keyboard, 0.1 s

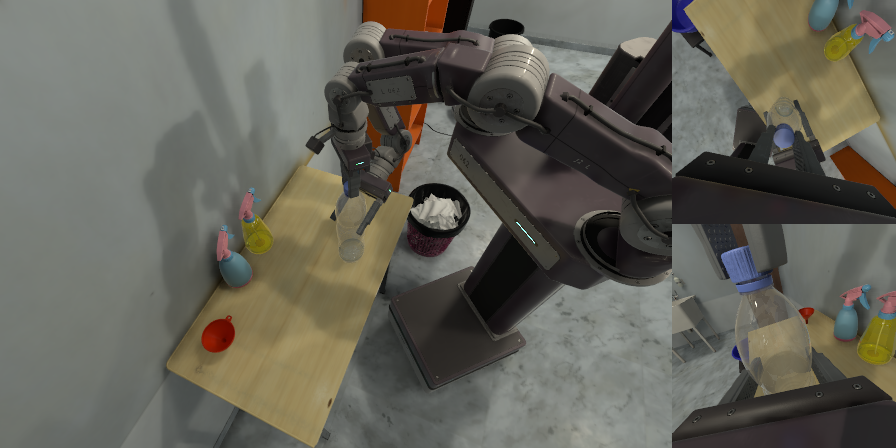R -6 751 518, -53 41 -74, -81 0 58, 73. L 5 616 531, 0 100 0, -34 0 94, 31. Camera 943, -4 82 57, 100 5 0

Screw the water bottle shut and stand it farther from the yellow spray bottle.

R> x3 L> e9 x31
